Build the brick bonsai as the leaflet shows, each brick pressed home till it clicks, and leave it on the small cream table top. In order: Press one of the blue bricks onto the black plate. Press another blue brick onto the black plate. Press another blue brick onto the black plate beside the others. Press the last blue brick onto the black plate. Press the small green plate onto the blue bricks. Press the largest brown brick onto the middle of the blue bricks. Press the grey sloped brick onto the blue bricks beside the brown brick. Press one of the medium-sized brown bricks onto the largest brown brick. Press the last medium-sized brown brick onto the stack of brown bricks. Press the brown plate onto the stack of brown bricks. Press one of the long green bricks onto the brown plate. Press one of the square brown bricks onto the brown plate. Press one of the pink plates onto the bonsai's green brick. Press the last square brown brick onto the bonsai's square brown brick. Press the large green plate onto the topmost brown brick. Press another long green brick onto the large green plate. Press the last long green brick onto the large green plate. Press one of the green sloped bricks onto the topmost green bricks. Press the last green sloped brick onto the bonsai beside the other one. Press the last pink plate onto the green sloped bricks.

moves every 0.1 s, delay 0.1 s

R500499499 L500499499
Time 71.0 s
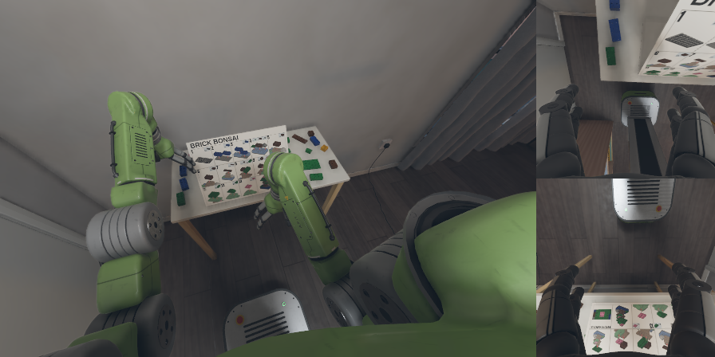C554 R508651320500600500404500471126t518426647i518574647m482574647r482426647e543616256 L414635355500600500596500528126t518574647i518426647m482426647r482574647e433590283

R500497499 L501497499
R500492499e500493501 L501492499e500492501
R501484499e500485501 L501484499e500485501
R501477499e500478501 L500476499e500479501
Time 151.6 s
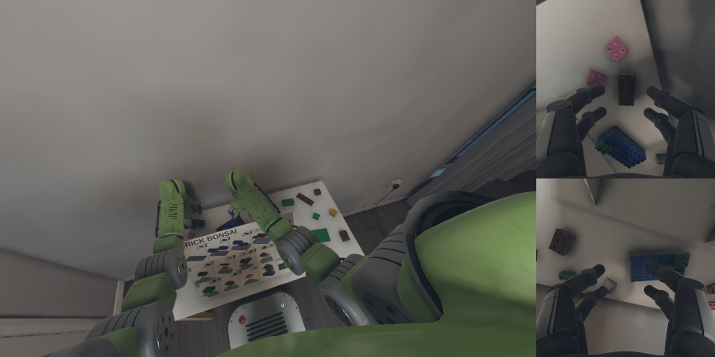C554 R479703349498600499417498444057t519464647i518536647m482536647r482464647e525634285 L412711344500600500510500600057t518537647i518463646m482463646r482537646e435631272

R563516515
R559516513500501499500
R552513512
R541509509
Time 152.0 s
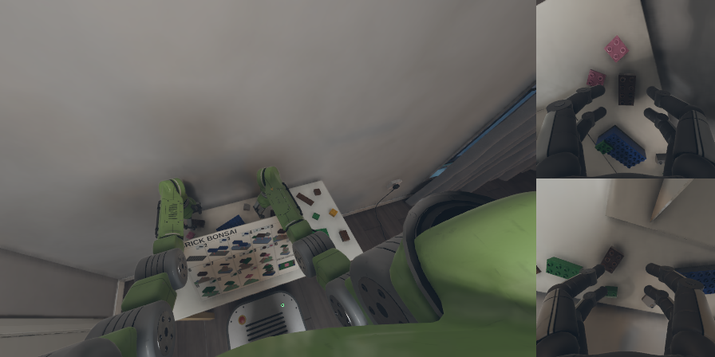C554 R504709356498600500416498446057t519464647i518536647m482536647r482464647e533636284 L412711344500600500510500600057t518537647i518463646m482463646r482537646e434631272

R530506506
R516503503
R505500501
hold
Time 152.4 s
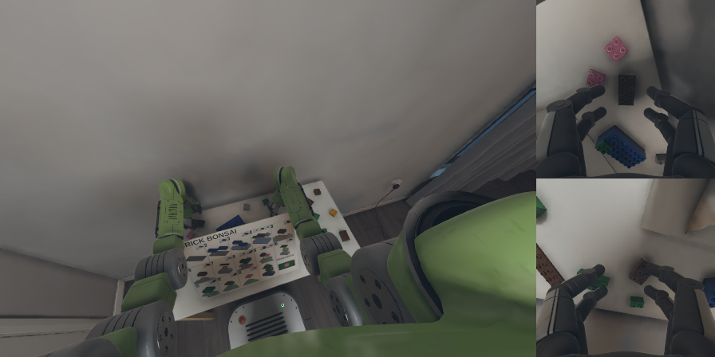C554 R515711358499600500416499446057t519464647i518536647m482536647r482464647e535636284 L412711344500600500510500600057t518537647i518463646m482463646r482537646e434631272

hold
hold
hold
hold
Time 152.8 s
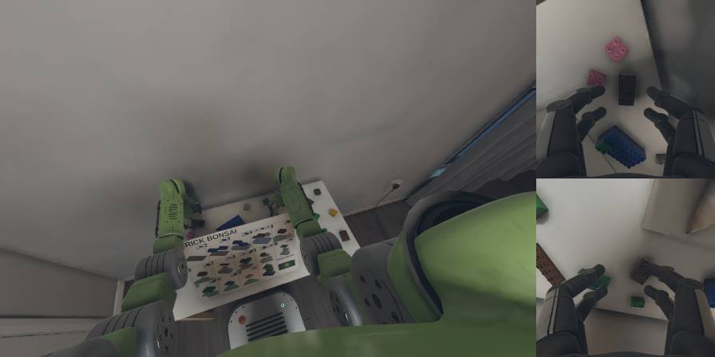C554 R515711358499600500416499446057t519464647i518536647m482536647r482464647e535636284 L412711344500600500510500600057t518537647i518463646m482463646r482537646e434631272

R499499499
hold
hold
hold
L500506499t500495500i500505500m500505500r500495500
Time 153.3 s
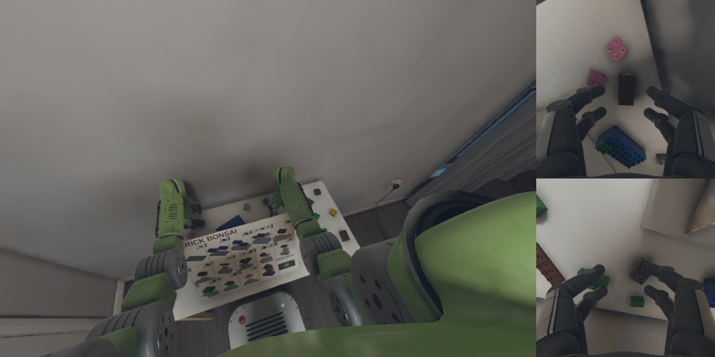C554 R514711358499600500416499446057t519464647i518536647m482536647r482464647e535636284 L412711344500600500510500600057t518537647i518463646m482463646r482537646e435631272

R501500499 L501513500
L501517500t500495500i500505500m500505500r500495500
L501517500t500495500i500505500m500505500r500495500
L500516499t500494500i500505500m500505500r500495500
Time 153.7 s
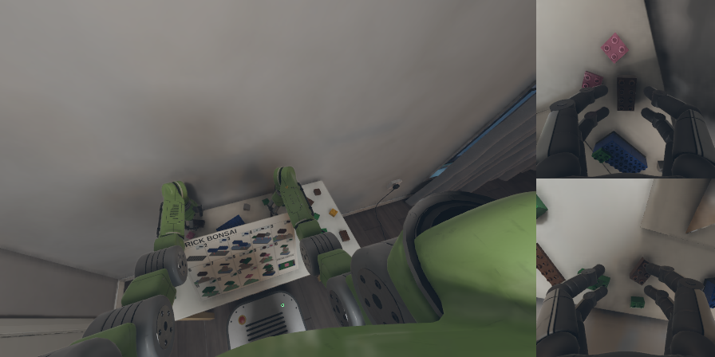C554 R515711358499600500416499446057t519464647i518536647m482536647r482464647e535636284 L412718344500600500510500600046t518531647i518468647m482468647r482531647e434631274

L500513499t500494500i500505500m500505500r500495500
L500508499t500494500i500505500m500505500r500495500
L501504499t500494500i500505500m500505500r500495500
Lt500494500i500505500m500505500r500495500
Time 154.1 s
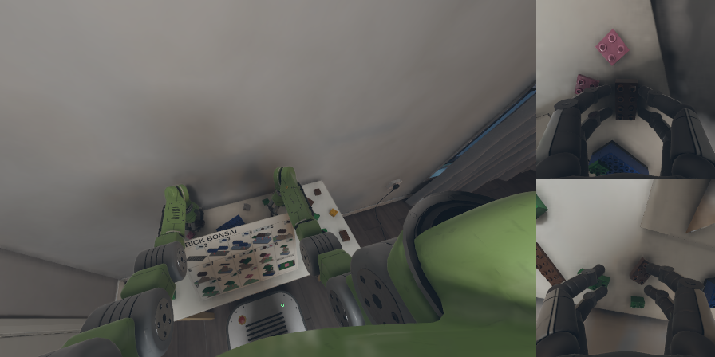C554 R515711358499600500416499446057t519464647i518536647m482536647r482464647e535636284 L412722345500600500510500600033t518523647i518474647m482474647r482525647e433630276

L500500499t500494500i500505500m500505500r500495500
Lt500499500i500501500m500505500r500495500
Lm500501500r500495500
Lt500492497i500510497m500509497r500492497
Lt500480492i500526490m500525490r500476490
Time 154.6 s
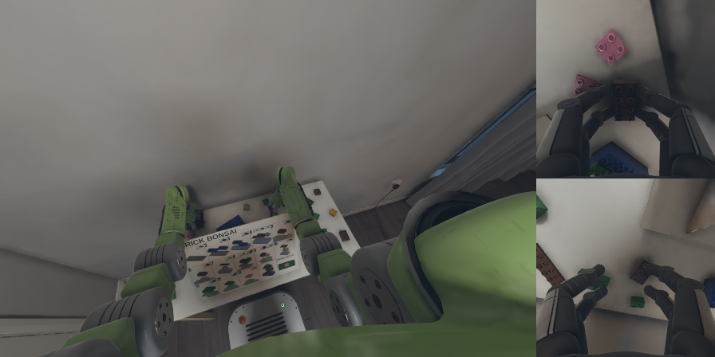C554 R514711358499600500416499446057t519464647i518536647m482536647r482464647e535636284 L412722345500600500510500600027t518520647i518476647m482477647r482521647e433630276

Lt500471486i500540480m500539480r500463480
Lt500469484i500543477m500542477r500460477
Li500542477
hold
L501498499
L501492498
L503485498500498500500
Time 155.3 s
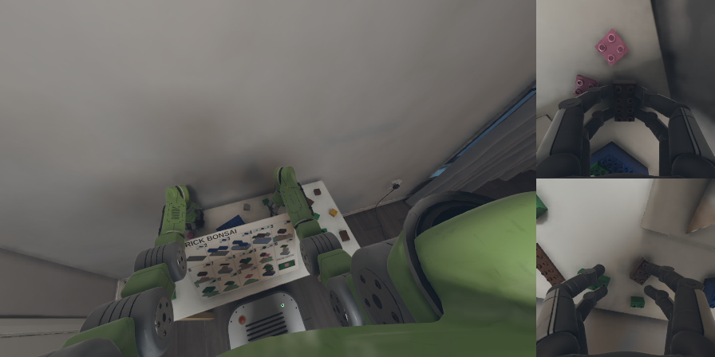C554 R515711358499600500416499446057t519464647i518536647m482536647r482464647e535636284 L412722344500600500510500600025t518518646i518478646m482479646r482520646e434631275

L514477497500493500500
L527472495500486500500
L540474493499480500500
L550480492499477500500
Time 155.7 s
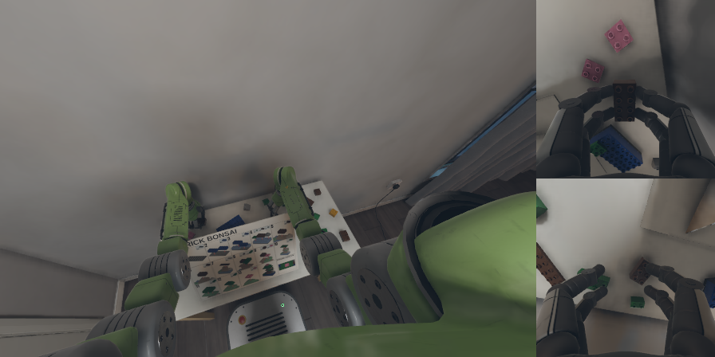C554 R515711358499600500416499446057t519464647i518536647m482536647r482464647e535636284 L420712343500600501495499600025t518518646i518478646m482479646r482520646e439634268

L555487492500476500500
L555493492500476500500
L548498492499478500500
L540502493499481499500
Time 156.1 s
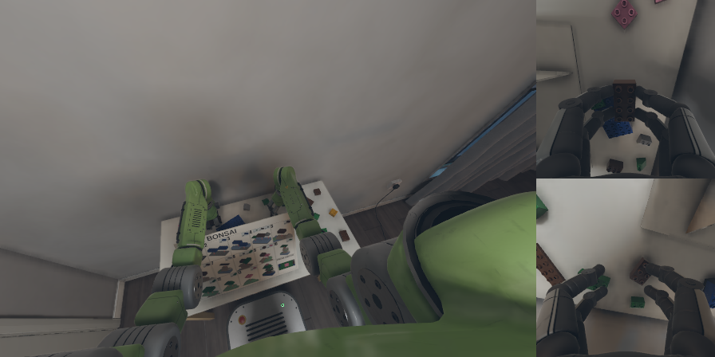C554 R514711358499600500416499446057t519464647i518536647m482536647r482464647e535636285 L442708340499600500461499592025t518518646i518478646m482479646r482520646e447637263

L529506495500485499500
L519508496500489499500
L511508497500494499500
L506508498
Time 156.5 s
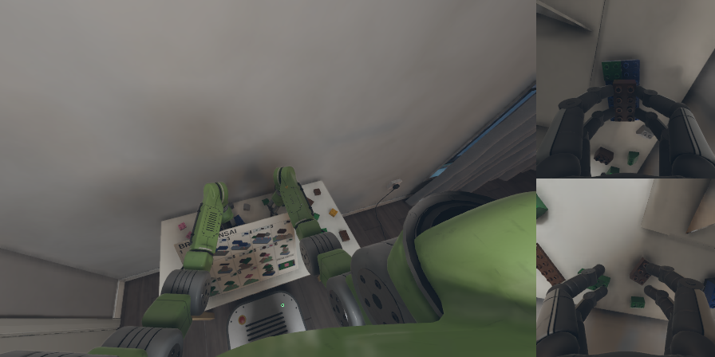C554 R514711358499600500416499446057t519464647i518536647m482536647r482464647e535636285 L453710338499600499444500583025t518518646i518478646m482479646r482520646e450638262

L502506499
L500504499
hold
hold
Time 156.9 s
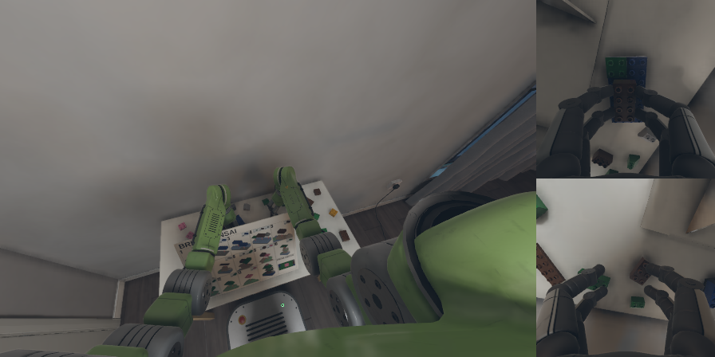C554 R514711358499600500416499446057t519464647i518536647m482536647r482464647e535636285 L454713338500600499443500582025t518518646i518478646m482479646r482520646e450638262

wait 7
L500500500
L499501501501499500500
L499503501
L499504500500499500500
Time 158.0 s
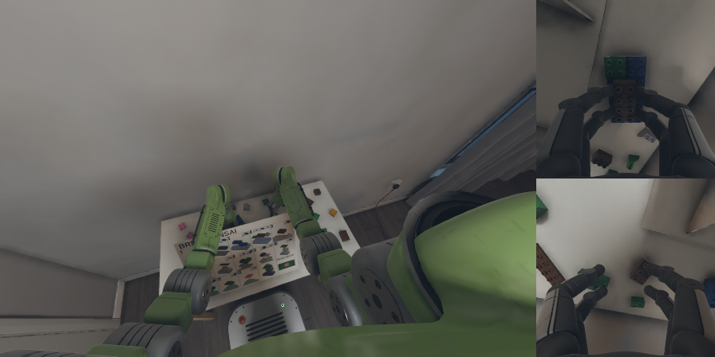C554 R514711358499600500416499446057t519464647i518536647m482536647r482464647e535636285 L454713339500600500443500582025t518518646i518478646m482479646r482520646e450638263

L499504500
L500505499
L500505498
L500505498
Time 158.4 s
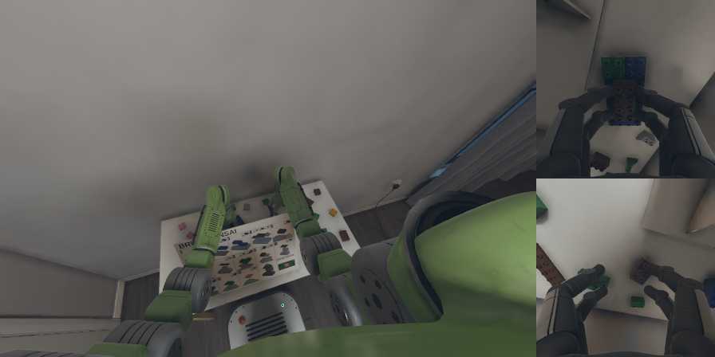C554 R514711358499600500416499446057t519464647i518536647m482536647r482464647e535636285 L454716339500600500442500582024t518518646i518478646m482479646r482519646e450638263

L500507497
L500509496
L500511495
L500513495
